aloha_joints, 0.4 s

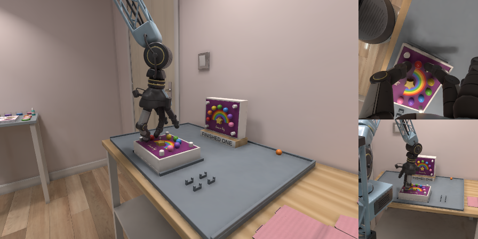R joints -15 49 -17 107 38 36 -65, 672 56 88, -8 15 -99, 82 57 2, 30, tips 0 -29 176, 30 124 157, 0 24 178, -30 124 158. Torso joints 614. Camera 521 -548 280, 39 90 -22, 92 -40 -1
[-0.253, 0.856, -0.294, 1.868, 0.666, 0.629, -1.136, 0.20, 0.000, -0.029, 0.176, 0.030, 0.124, 0.157, 0.000, 0.024, 0.178, -0.030, 0.124, 0.158, 0.614]

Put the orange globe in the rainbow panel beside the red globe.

[-0.263, 0.822, -0.336, 1.863, 0.685, 0.687, -1.099, 0.18, 0.000, -0.026, 0.176, 0.030, 0.124, 0.157, 0.000, 0.025, 0.178, -0.030, 0.125, 0.157, 0.612]
